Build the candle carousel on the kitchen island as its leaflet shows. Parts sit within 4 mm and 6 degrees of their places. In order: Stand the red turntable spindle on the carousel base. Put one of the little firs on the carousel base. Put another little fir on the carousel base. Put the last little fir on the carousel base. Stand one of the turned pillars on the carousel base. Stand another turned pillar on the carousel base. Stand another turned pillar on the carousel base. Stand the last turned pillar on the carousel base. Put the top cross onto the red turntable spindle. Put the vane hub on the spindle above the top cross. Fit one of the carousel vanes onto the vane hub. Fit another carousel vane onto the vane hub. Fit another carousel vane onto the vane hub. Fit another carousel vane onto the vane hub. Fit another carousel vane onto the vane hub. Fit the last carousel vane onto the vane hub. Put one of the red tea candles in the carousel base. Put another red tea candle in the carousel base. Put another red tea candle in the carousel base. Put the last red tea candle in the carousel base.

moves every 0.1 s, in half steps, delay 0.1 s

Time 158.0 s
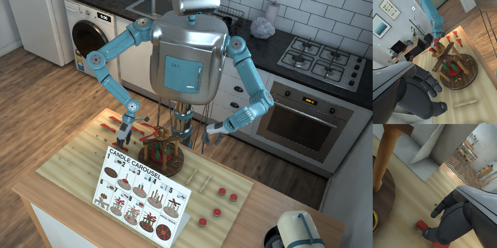C545 R443825530500600500450500413014t515526624i515567625m506543574e405737587 L549771495500600500599500486021t516471625i524436625m507435626e608747544

hold
R500500500
R500508500
R499524502500502500500e510510494
R499534502
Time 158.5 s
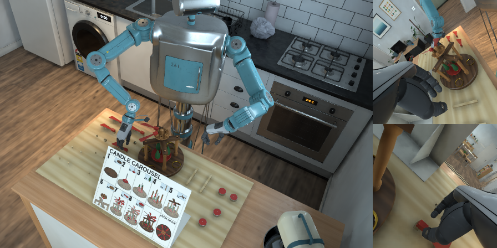C545 R443828531500600500449500414014t515526624i515567625m506543574e406737586 L549771495500600500599500486021t516471625i524436625m507435626e608747544

R502532501500502500500
R502522501
R500510500
hold
hold
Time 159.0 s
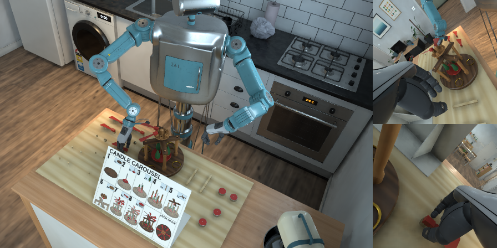C545 R443832531500600500449500414014t515526624i515567625m506543574e408740586 L549771495500600500599500486021t516471625i524436625m507435626e608747544

hold
Rt500506500i500496500
hold
Ri500496500
Rt500505500i500495500
Rt500504500i500495500
Rt500504500i500495500
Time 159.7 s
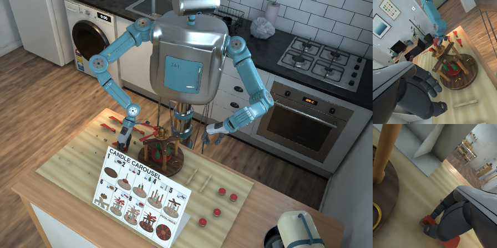C545 R443832531500600500449500414003t515534625i515561626m506543574e407740586 L549771495500600500599500486021t516471625i524436625m507435626e608747544

Ri500495500
Rt501503499i501497499
Rt501507497i501494497m500500498
Rt501509497i501493497m500500497
Ri501492498m500500497
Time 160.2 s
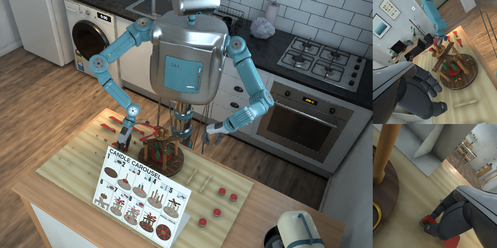C545 R443832531500600500449500414001t515535624i516559625m506543572e407740586 L549771495500600500599500486021t516471625i524436625m507435626e608747544

Rm500500497
Rm500500497
Rm500500497
hold
R500498500m500500497
R500482500
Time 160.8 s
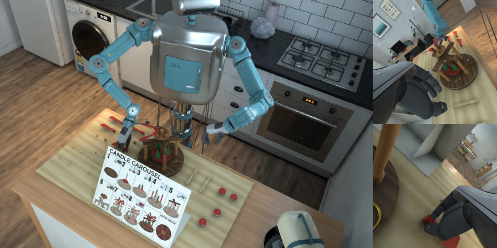C545 R443832531500600500449500414001t515535624i516559626m506543568e407740586 L549771495500600500599500486021t516471625i524436625m507435626e608747544

R501462503
R506444510500506500500m500500497
R516432518500514500500
R527422533500526500500
R538414545502534501500m500501498
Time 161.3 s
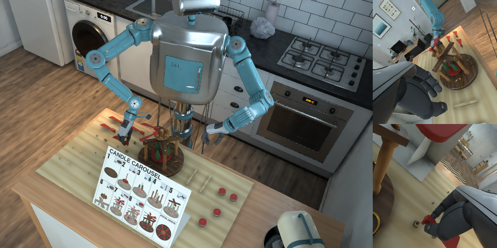C545 R446817535500600500440500420001t515535624i516559626m507544564e404734586 L549771495500600500599500486021t516471625i524436625m507435626e608747544

R547412551502540501500
R552414554502540501500e529484463
R559416548500540500500e546468445
R564416537502540501500e562446430 L500500500
R570416520502540501500e580434425
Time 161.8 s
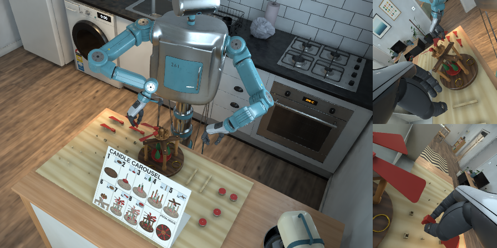C545 R462792548500600500414500448002t515535624i516559626m507545562e413726575 L549771495500600500599500486021t516471625i524436625m507435626e608747544

R576418503502540501500e593426429
R578426480502542501500e603418438
R581434461502542501500e606416451
R582446444502540501500e612422465 Le500500500
R577460435500538500500e610446475
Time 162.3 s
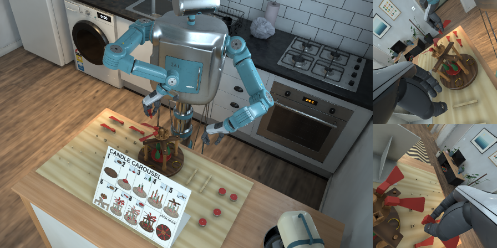C545 R480776541500600500402500479002t515535624i516559626m507545562e439706561 L549771495500600500599500486021t516471625i524436625m507435626e608747544

R564480435500534500500e588490482
R549500444499528497500e561534487 Le500498500
R528518465499516497500e533550491
R511530485500506500500e515550496
R502522496e503532499
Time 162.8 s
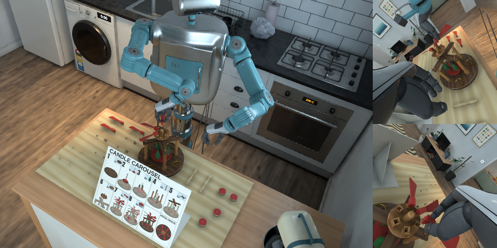C545 R491777529500600501400500500002t515535624i516559626m507545562e454712558 L549771495500600500599500486021t516471625i524436625m507435626e608747544

Re498516499
R500502500
R500500500498500499500
hold
hold
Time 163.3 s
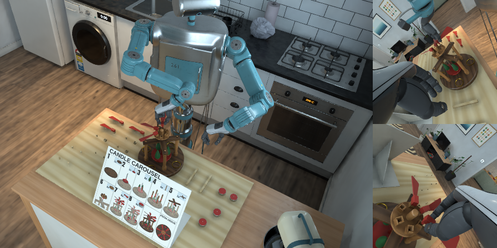C545 R491778529500600500400500500002t515535624i516559626m507545562e453714558 L549771495500600500599500486021t516471625i524436625m507435626e608748544

R500504500503500504500
R501508498505502509500
R501510498505502509500
R501512498
R500512500501500503500e506516501
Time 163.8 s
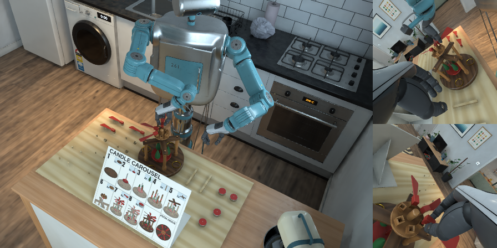C545 R491780529495600503400495501002t515535624i516559626m507545562e457715557 L549771495500600500599500486021t516471625i524436625m507435626e608748544

R500512500e502518501
R500510500e499514502
R500512500
R498508499
hold
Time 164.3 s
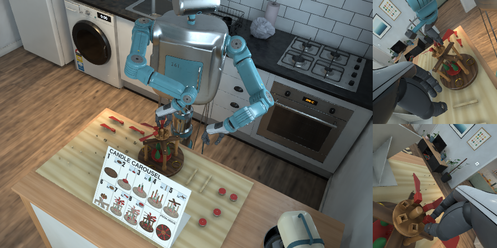C545 R491783529495600503400495501002t515535624i516559626m507545562e457719558 L549771495500600500599500486021t516471625i524436625m507435626e608747544

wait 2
Rt501504499i501496499
Rt500501500i500499500
Rt500499500i500501500
Rt500498500i500502500
Rt500498500i500502500
Rt500497500i499503500
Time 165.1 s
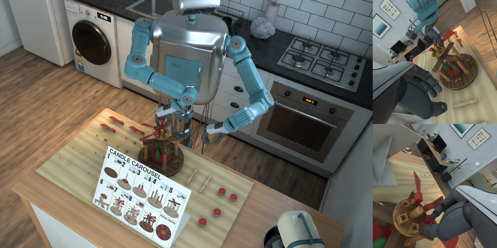C545 R491783529495600503400495501005t515533624i516560626m507545562e457719558 L549771495500600500599500486021t516471625i524436625m507435626e608747544

Rt500497500i499504500m500500501
Rm500500502
Rm500499507
Rm500499505
Rt500499500m500499507
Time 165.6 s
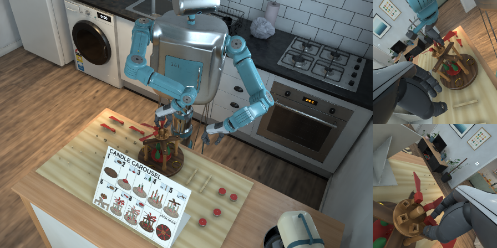C545 R491783529495600503400495501009t515530624i515565626m507544566e457719558 L549771495500600500599500486021t516471625i524436625m507435626e608747544

Rm500500505
Rm499500505
hold
Rm500500502
R500498500
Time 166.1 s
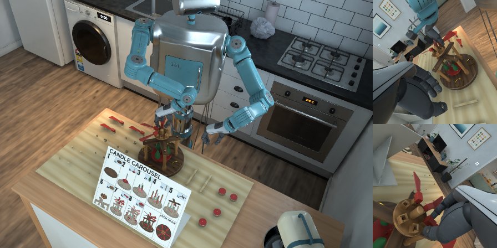C545 R491783529495600503400495501010t515529624i515565626m506543573e457719558 L549771495500600500599500486021t516471625i524436625m507435626e608747544

R500484500
R500464500e496472498
R500442500e498446499
R500426500e502430501
R501414498e501420507
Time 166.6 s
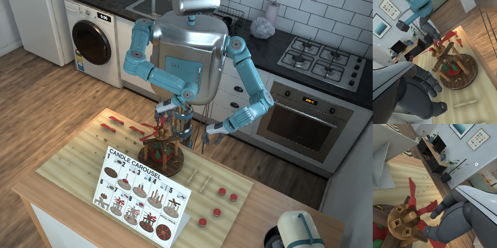C545 R491769529495600503400495501010t515529624i515565626m507543574e457709558 L549771495500600500599500486021t516471625i524436625m507435626e608747544

R500414500e502426510
R500430500e501438512
R500452500e505456509
R500476500
hold
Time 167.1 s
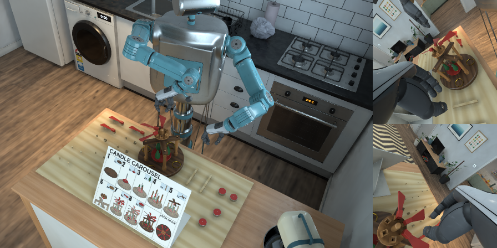C545 R491756529495600503400495501010t515529624i515565626m507543574e457695560 L549771495500600500599500486021t516471625i524436625m507435626e608747544

hold
hold
hold
R503504504502500496500
R506510510506502492500
R510516516511504485500e489506499
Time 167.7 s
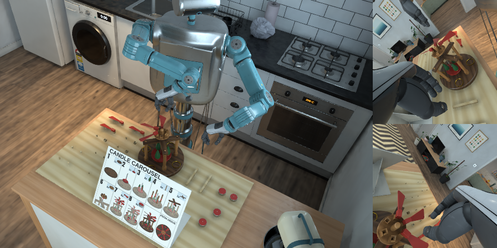C545 R492757530497600505400497501010t515529624i515565626m507543574e456696560 L549771495500600500599500486021t516471625i524436625m507435626e608747544

R516522523515506478500e483510499
R522526528519508474500e478510500
R529528536523510466500e477516498
R537526544528512460500e470522499
R545520550530516455500e465528499
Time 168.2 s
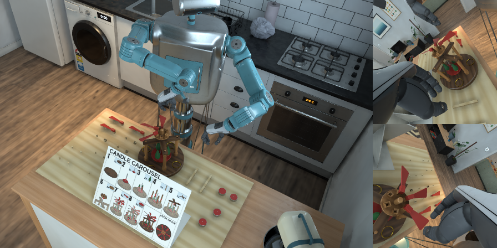C545 R499763539524594522403522511010t515529624i515565626m507543574e451699559 L549771495500600500599500486021t516471625i524436625m507435626e608747544

R552512554535520450500e459528503
R560500555539526446500e458528504
R565484553542532440500e453534506
R567466545544538439500e447540510
R566446534548542436500e445542514
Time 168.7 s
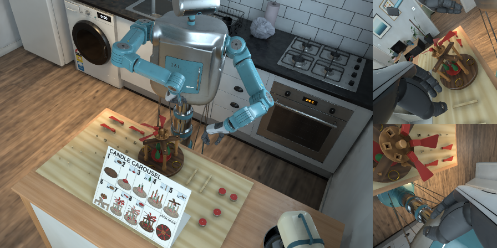C545 R517760554572559537431555547010t515529624i515565626m507543574e440707561 L549771495500600500599500486021t516471625i524436625m507435626e608747544

R561430520551548436500e443544517
R552414498555556435500e444548520
R537402473559560437500e438550528
R516396448561566441500e438552532
R493398421567570443500e441552536
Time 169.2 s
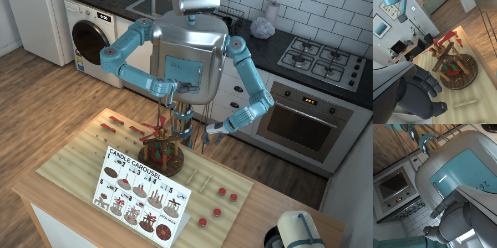C545 R530735550600497504498540591010t515529624i515565626m507543574e425719566 L549771495500600500599500486021t516471625i524436625m507435626e608747544

R466406395574574447500e439554544
R434420369580580449500e440556551
R401444353586582455500e441558558
R378472356588580460500e446554563
R363498373585574465500
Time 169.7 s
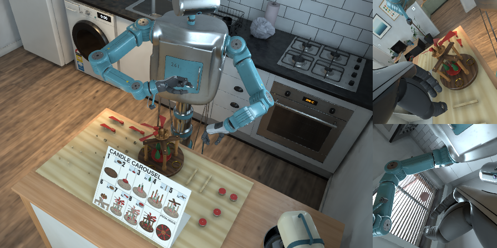C545 R510716513569486429562463569010t515529624i515565626m507543574e410732579 L549771495500600500599500486021t516471625i524436625m507435626e608747544

R358518394580566472500
R354532420576560474500
R355540442573556477500
R357548465569550480500
R360552487567546481500
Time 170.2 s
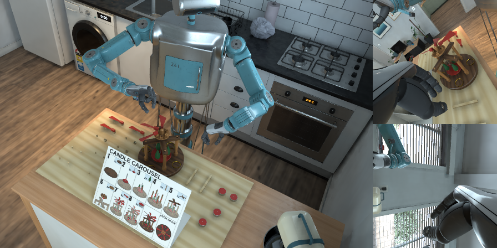C545 R471727493526534410567426491010t515529624i515565626m507543574e400740595 L549771495500600500599500486021t516471625i524436625m507435626e608747544

R368554508564544482500e477522558
R377556526561542483500e480522555
R388556540559538484500e481514553
R400552552556536485500e483504550
R411548562554532488500e484500548
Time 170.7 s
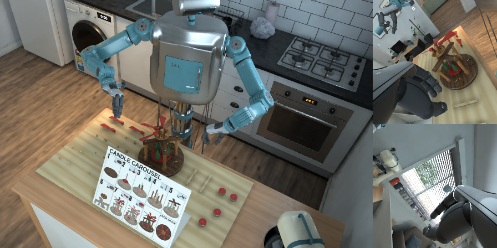C545 R439743501506576435541439432010t515529624i515565626m507543574e394743610 L549771495500600500599500486021t516471625i524436625m507435626e608747544

R421542569551530491500e484494543
R432536574546526491500e486492540
R440530575543524494500e489494537
R450524573540522495500e491494533
R458520571537520498500e492490527
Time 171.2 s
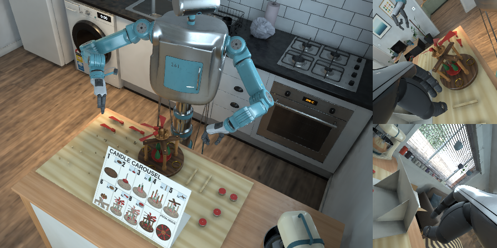C545 R421752522502596470518471406010t515529624i515565626m507543574e391742621 L549771495500600500599500486021t516471625i524436625m507435626e608747544

R465516565532518498500e492490525
R470510559529516499500e493490519
R475506552524512500500e495492515
R479504543520510501500e496494513
R485504535515508501500e498494510
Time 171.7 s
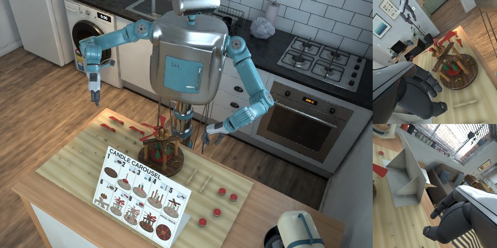C545 R413756539500600495504495400010t515529624i515565626m507543574e389739627 L549771495500600500599500486021t516471625i524436625m507435626e608747544

R491502524513506502500e497494505
R495502515509504500500e499496502
R497500507
hold
hold
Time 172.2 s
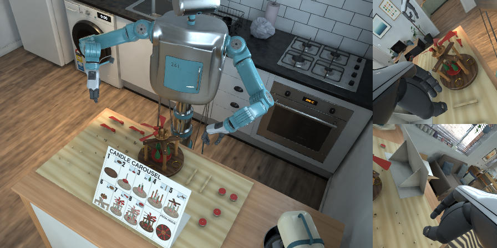C545 R412756542500600500502500400010t515529624i515565626m507543574e389738628 L549771495500600500599500486021t516471625i524436625m507435626e608747544

hold
R504512506499486502500t500497500i500502499
R507526514500470500500
R511542523500454500500
R513552528500442500500
R515560534500436500500
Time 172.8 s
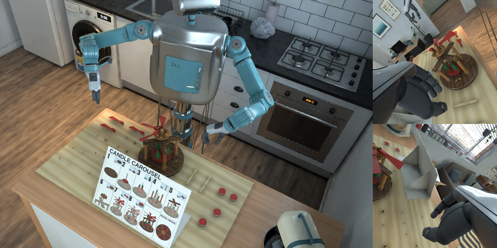C545 R414762546499600500527500404014t514527624i515567625m507543574e388738634 L549771495500600500599500486021t516471625i524436625m507435626e608747544

R515562534500436500500e507518523
R515562534500436500500
R517562535500434500500
R517560535500434500500
R515560534500434500500
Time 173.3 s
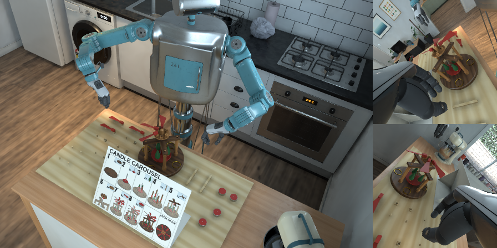C545 R418778555500600500576500435014t514526624i515567625m507543574e391743637 L549771495500600500599500486021t516471625i524436625m507435626e608747544

R515560534502434501500
R515560534502434501500
R515560534500434500500
R515560534500434500500
R515560534499434502500
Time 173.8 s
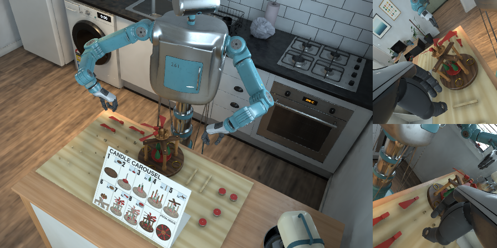C545 R422794564500600500599500489014t514526624i515567625m507543574e394751632 L549771495500600500599500486021t516471625i524436625m507435626e608747544

R515560534499434502500
R515560534502434501500
R516560532502436501500
R516560532500436500500
R517560535500436500500e512514479
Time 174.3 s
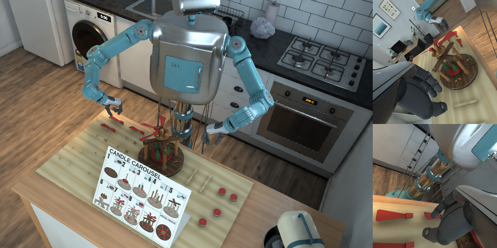C545 R426810572500600500588500547014t514526624i515567625m507543574e399757626 L549771495500600500599500486021t516471625i524436625m507435626e608747544

R515558534500436500500e508508479
R514554531499440502500e509510480
R510542525499452502500
R507530517500466500500
R505516509500482500500e502500492
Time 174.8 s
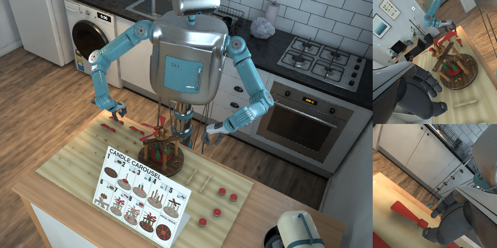C545 R429824580500600499554501584014t514526624i515567625m507543574e401760622 L549771495500600500599500486021t516471625i524436625m507435626e608747544

hold
hold
hold
R499514502502504501500
R499530506502506501500
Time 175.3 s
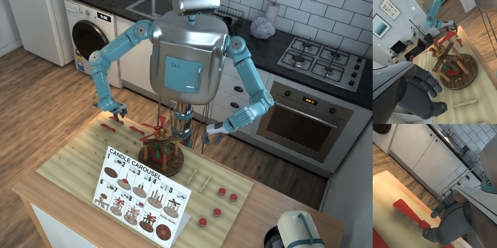C545 R430825581500600499549501587014t514526624i515567625m507543574e401760622 L549771495500600500599500486021t516471625i524436625m507435626e608747544

R500534504
R499526502
R500516500
hold
hold
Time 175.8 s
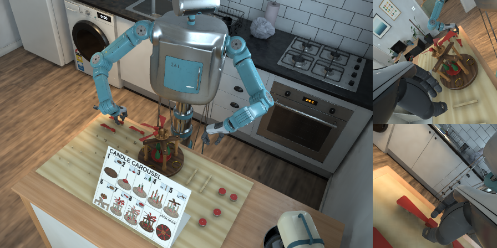C545 R430832582500600500551500586014t514526624i515567625m507543574e403762621 L549771495500600500599500486021t516471625i524436625m507435626e608747544

hold
Rt501506500i500497500
hold
Ri500497500
Rt500505500i500496500
Rt500504500
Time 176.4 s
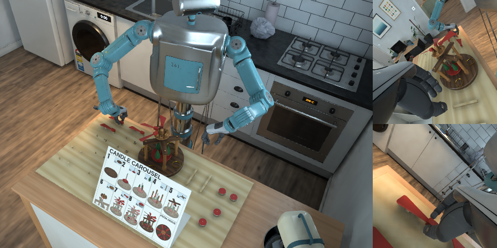C545 R430832582499600500551500586006t515533624i515563625m507543574e403762621 L549771495500600500599500486021t516471625i524436625m507435626e608747544

Rt500504500i501496500
Rt500504500i501496500
Rt500501500i500499500
Rt500504499i500497499m500500499
Rt501508497i501493498m500500497
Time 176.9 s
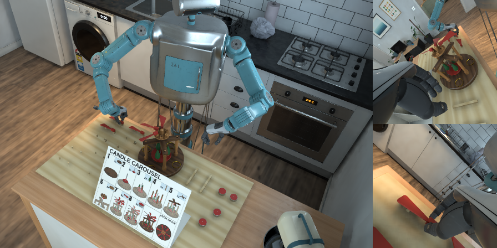C545 R430832582499600500551500586002t515536625i516561625m507543574e403762621 L549771495500600500599500486021t516471625i524436625m507435626e608747544

hold
Rt500508498i501492498m500500497
Rt500507498m500500497
Rm500500497
Rm500500497
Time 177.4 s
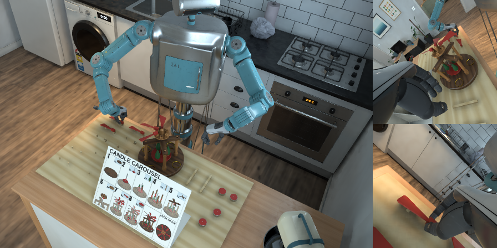C545 R430832582499600500551500586000t515536624i516560625m507544569e403762621 L549771495500600500599500486021t516471625i524436625m507435626e608747544

R500496500
R500480500m500500497
R501460498501504498500
R508444493501514498500
R518434486500530500500m500500497
